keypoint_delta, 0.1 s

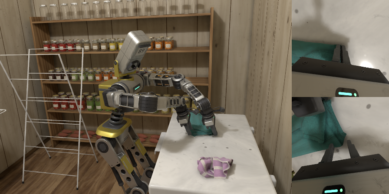R 235 652 1376, 33 93 13, -26 23 -94, 42. L 384 667 1360, 37 92 8, -27 19 -94, 4. Base. Camera 1535, -1 30 95, 100 4 0

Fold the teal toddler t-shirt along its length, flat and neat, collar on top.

R498499497495502501495502501 L500503500499501496501499504 B500500500
